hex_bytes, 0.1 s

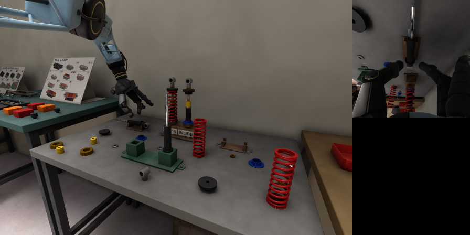R -218 253 910, 33 93 -17, 45 0 89, 38, tips 0 -32 175, 30 119 162, 0 30 178, -30 119 162. Camera 343, 0 30 95, 100 0 0

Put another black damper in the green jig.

8007FB80F800800800BEE8008008008007F280C800800800800800800
